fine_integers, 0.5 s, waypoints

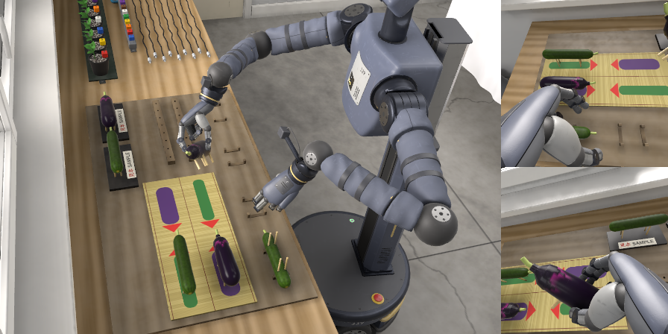R 591 92 964, -16 69 -71, 93 -13 -33, 40, tips 15 18 124, 23 73 125, 6 74 125, -10 43 56, -22 42 51. L 405 280 953, -1 -50 -87, -82 -49 30, 66, tips 15 -6 124, 24 -87 126, 6 -88 126, -10 -40 66, -21 -39 59. Base. Camera 653 1295 2042, -13 -71 -69, -99 12 6
59086,9223,96402,-19070,-14489,-4120,4027,1544,1792,12448,2330,7288,12498,611,7351,12521,-1017,4287,5589,-2195,4194,5061,40504,28019,95288,23535,-12255,3115,6610,1485,-619,12419,2396,-8707,12551,645,-8751,12571,-975,-3998,6582,-2092,-3913,5946,0,0,0

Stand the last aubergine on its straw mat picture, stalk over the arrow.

64781,11740,91961,-20471,-20520,-4179,2537,1641,3592,12148,2253,6412,12329,648,6473,12239,-1052,4234,5573,-2127,4111,5104,39021,36086,89321,24277,-17483,1629,6635,1500,-589,12413,2394,-8726,12550,649,-8745,12575,-981,-3988,6575,-2131,-3914,5888,2,0,0
